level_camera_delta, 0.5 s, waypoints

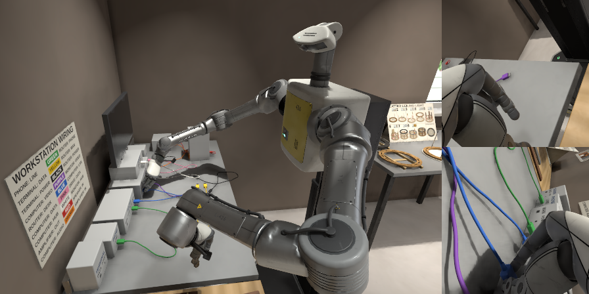R -375 739 1077, -53 84 -13, 15 -6 -99, 3, tips 17 38 133, 17 66 136, 7 49 67, -11 46 60. L -52 633 557, -8 100 4, -46 0 -89, 19, tips 15 -26 134, 16 -75 135, 7 -47 80, -11 -43 71. Base. Camera 776, 1 42 91, 100 -1 0

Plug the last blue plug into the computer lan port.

R498499499500500501497t505540479i510456475m500500500r500499501 L499501500500500500499t500500500i500500500m499500499r500500500 B500501500
